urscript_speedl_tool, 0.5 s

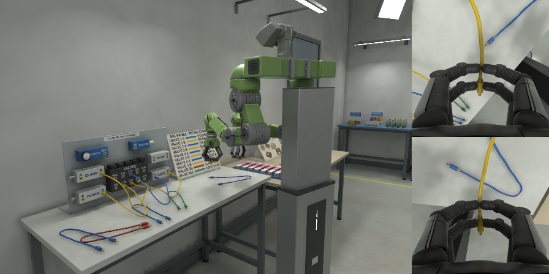R 192 417 1707, 0 100 0, 54 0 84, 0, tips 19 -8 132, 18 7 131, -18 11 130, -18 -12 130. L 31 418 1641, 1 100 0, 97 -1 -24, 0, tips 18 9 131, 18 -7 131, -18 -12 130, -18 12 130. Base. Camera 578, 0 16 99, 100 2 0

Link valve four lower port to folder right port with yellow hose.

speedl(in_tool([0.067, 0.032, -0.107, 0.00, 0.00, 0.00]), a=5) # right
rq_move(255) # right
set_thumb([0.000, 0.000, 0.000]) # right
set_index([0.000, 0.000, 0.000]) # right
set_middle([0.000, 0.000, 0.000]) # right
set_ring([0.000, 0.000, 0.000]) # right
speedl(in_tool([0.050, -0.047, -0.108, 0.01, 0.00, -0.09]), a=5) # left
rq_move(254) # left
set_thumb([0.000, 0.000, 0.000]) # left
set_index([0.000, 0.000, 0.000]) # left
set_middle([0.000, 0.000, 0.000]) # left
set_ring([0.000, 0.000, 0.000]) # left
set_base([0.000, 0.000, 0.000])
